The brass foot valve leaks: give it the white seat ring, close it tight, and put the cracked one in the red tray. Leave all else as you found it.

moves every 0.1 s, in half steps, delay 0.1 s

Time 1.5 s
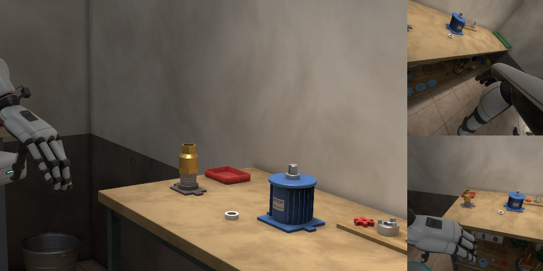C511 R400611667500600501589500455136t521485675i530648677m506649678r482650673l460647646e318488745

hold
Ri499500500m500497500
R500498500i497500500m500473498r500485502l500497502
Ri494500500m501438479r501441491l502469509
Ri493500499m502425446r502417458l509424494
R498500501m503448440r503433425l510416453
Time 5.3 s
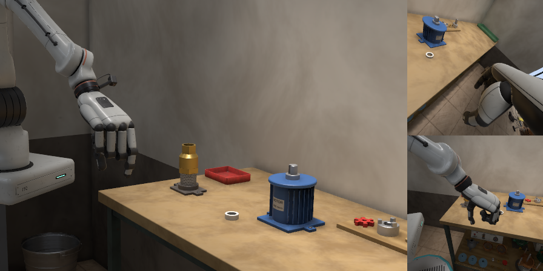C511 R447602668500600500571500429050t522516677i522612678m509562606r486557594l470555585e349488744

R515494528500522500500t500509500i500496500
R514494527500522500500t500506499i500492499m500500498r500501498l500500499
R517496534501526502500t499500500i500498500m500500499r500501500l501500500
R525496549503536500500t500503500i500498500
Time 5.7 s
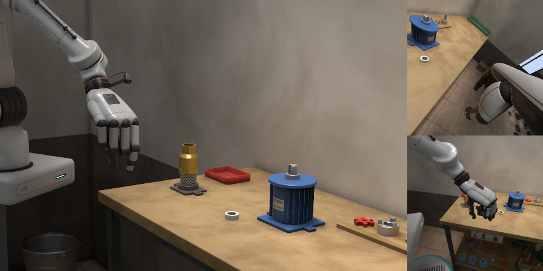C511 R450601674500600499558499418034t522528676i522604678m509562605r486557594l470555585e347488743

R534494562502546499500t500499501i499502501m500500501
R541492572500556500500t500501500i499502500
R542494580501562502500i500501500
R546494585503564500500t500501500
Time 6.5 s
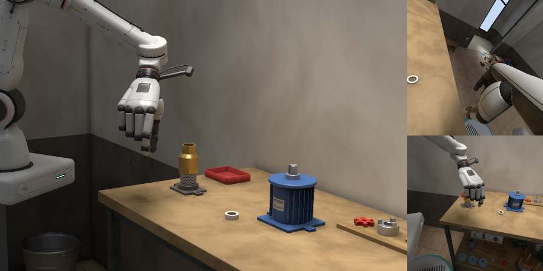C511 R467598705501600498478498403033t521529677i522604678m509562605r486557594l470555585e375490739

R542496588506566501500
R544496586506564501500
R543494585506564501500
R542494583507566500500
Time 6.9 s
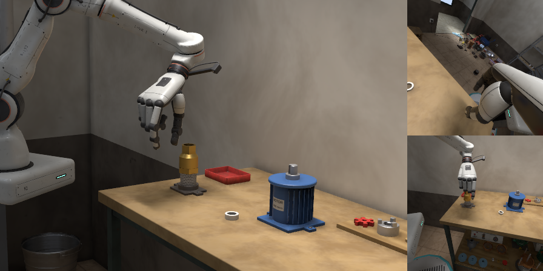C511 R477596724501600497434498425033t521529677i522604678m509562605r486557594l470555585e397498744

R543496585506566498500
R543496585506564498500
R542496583506560498500
R539500575506550498500
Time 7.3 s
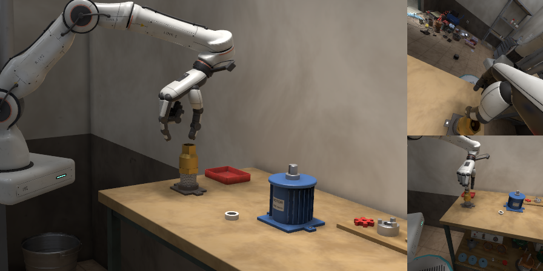C511 R486595743500600497406499466033t521529677i522604678m509562605r486557594l470555585e415511747

R531506561506536498500
R518514539506520498500
R508522519506508498500
R503520505
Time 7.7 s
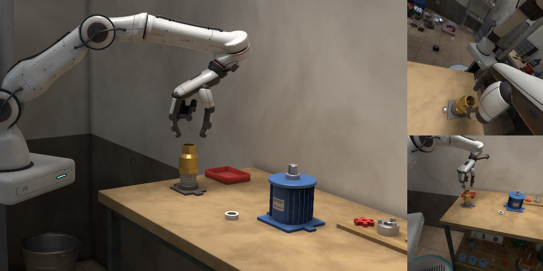C511 R493596756499600498400499494033t521529677i522604678m509562605r486557594l470555585e424522749

hold
hold
hold
hold
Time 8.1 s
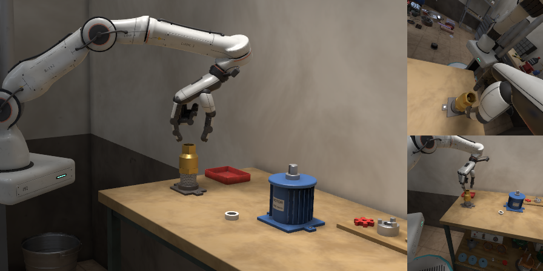C511 R493599757500600499400499495033t521529677i522604678m509562605r486557594l470555585e425522749

R497500500
hold
R494504499
R484518502
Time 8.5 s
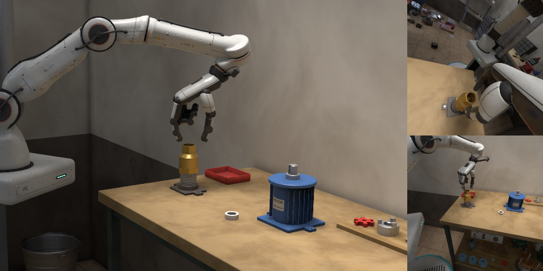C511 R494599757500600500400500494033t521529677i522604678m509562605r486557594l470555585e425522749

R480532502500498500500t500504500i499496500
R484536502t500505500i499495500
R493528500t500505500i500495500
R497512500t500504500i500495500
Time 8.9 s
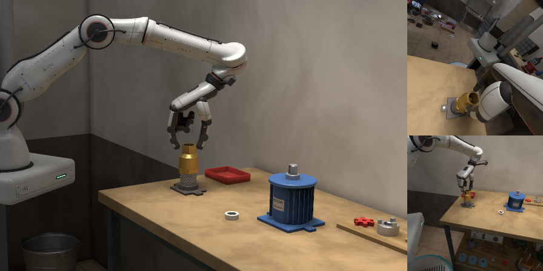C511 R491606757500600500400500494027t521533677i521601678m509561605r486557594l470555585e424521749

R497500500t500504500i500495500
Rt499500500i500495500
Rt500499500i500494500
Ri500494500
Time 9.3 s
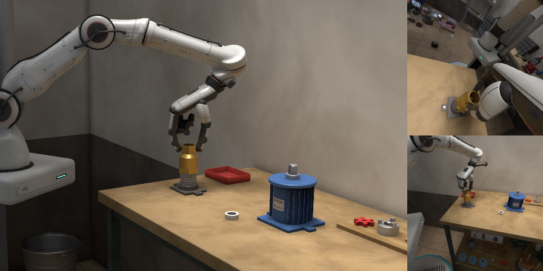C511 R491607757500600500400500494023t521534677i522595678m509561605r486557594l470555585e424521749

Rt500502500i500498500
Rt501510498i501492497m500500498r500500498l500500498
Rt501517496i502485495m500500495r500500496l500500496
Rt501521495i502480494r500500496l501500496
Rm500500495r500500496l501501496
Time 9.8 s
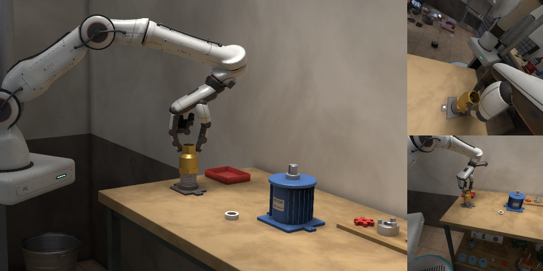C511 R491607757500600500400500494020t522536677i522593678m509562603r486557592l470555583e424521749

Rm500500496r500500496l501501496
Rm500500496r500501496
R494496499m500500496r500501496l500501497
R494494499m500500496r500501496l500501497
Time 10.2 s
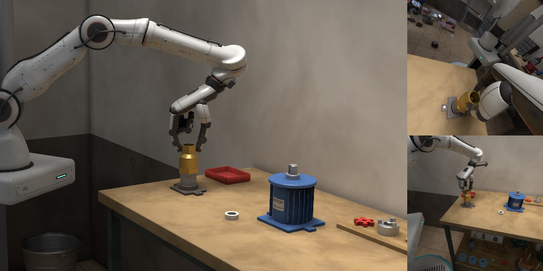C511 R491607757500600500400500494020t521536677i521592678m509562596r486557586l470557577e424521749

Rm500500496r500501496l500501497
Rm500501496r500501496l500501497
hold
Rm500502498r499502498l500501498
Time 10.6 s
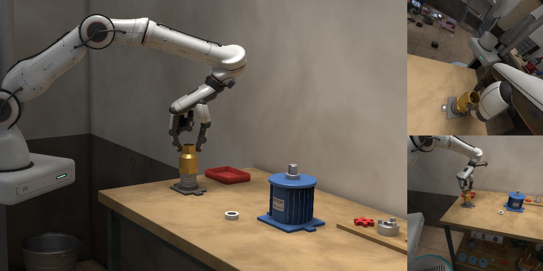C511 R491607757500600500400500494020t521536677i521592678m509563591r486559581l469558573e423521749

R496494498500494500500
R496494498500482500500
R497494500500470500500
R496494498500458500500
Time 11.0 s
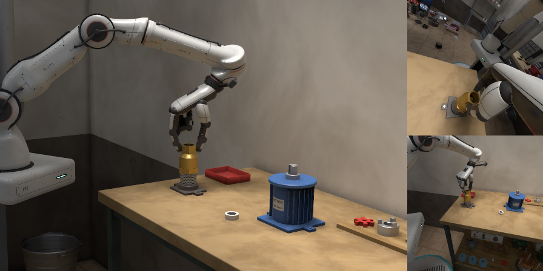C511 R491607757500600500401500488021t523536677i521592678m509564589r486560580l469559572e423520750

R496494498499446498500
R496494498497434500500t495520495r500501499
R497494500497418500500
R499494498497402500500
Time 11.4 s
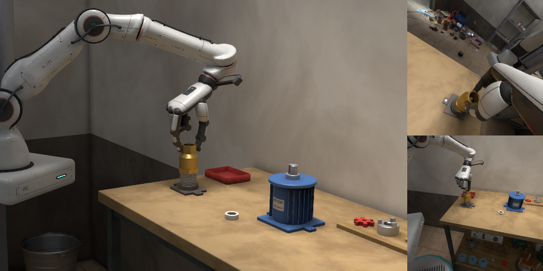C511 R490607757500600500417500445021t526536677i521592678m509564589r486561579l469559572e419517754

R497494500497394500500
R497494502498392501500
R495492503500392500500
R495492503499392498500
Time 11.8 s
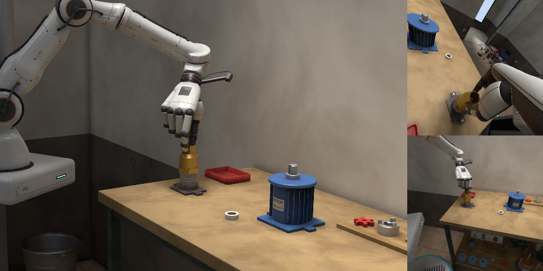C511 R491607756499600500481500402021t523537677i521592678m509564589r486561579l469559572e405505757

R495494503499396498500
R495492503500396497500
R494492502502398499500
R492494503502402499500
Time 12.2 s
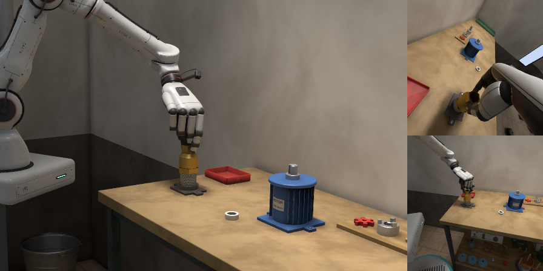C511 R491607756499600499556500417020t522538677i521594678m509564589r486561579l469559572e386494751

R492494503500412497500t498518495i504479494
R493494500502432496500
R493494500503454498500
R493494500503460500500
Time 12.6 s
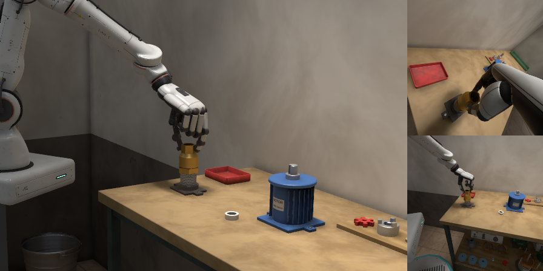C511 R491607757500600498591500459020t520539676i522595678m509564589r486561579l469559572e373489744

R493494500503462500500
R494494499503462500500
R494494499503466500500t502515496
R494496499503472500500
